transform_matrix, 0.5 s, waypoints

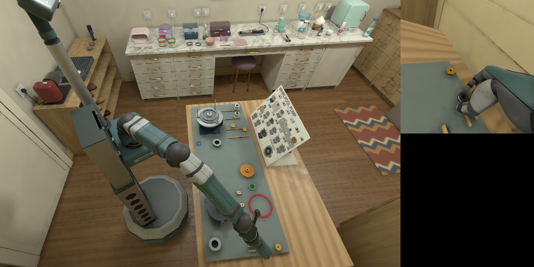R 312 -736 908, 17 1 -98, 7 -100 0, 21, tips 15 22 124, 15 71 125, 6 44 74. Base. Camera 6 -718 1921, 34 53 -78, 84 -54 0
matrix: 0.982 0.073 0.173 0.312 0.071 -0.997 0.014 -0.736 0.173 -0.001 -0.985 0.908; gripper: 0.021; thumb: 0.015 0.022 0.124; index: 0.015 0.071 0.125; middle: 0.006 0.044 0.074
base: 0.000 0.000 0.000

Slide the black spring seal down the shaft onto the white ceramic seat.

matrix: 0.982 0.073 0.172 0.312 0.071 -0.997 0.014 -0.736 0.173 -0.002 -0.985 0.907; gripper: 0.012; thumb: 0.015 0.028 0.124; index: 0.015 0.066 0.125
